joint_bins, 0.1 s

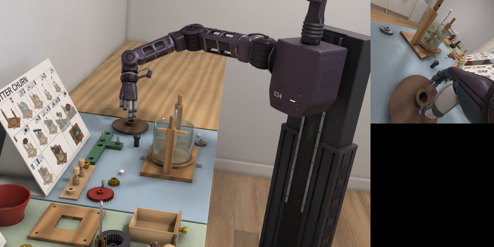R joints 88 84 -111 71 138 -63 -91, 400 -463 60, 1 0 -100, 50 87 0, 54, tips 12 6 105, 20 73 105, 5 72 105, -8 33 55, -18 33 50. Torso joints 693. Base. Camera 1297 896 710, -60 -70 -38, -78 61 10

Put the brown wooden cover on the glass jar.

126 127 128 127 130 129 126 171 128 128 128 128 128 128 128 128 128 128 128 128 128 128 128 128 128 128 128
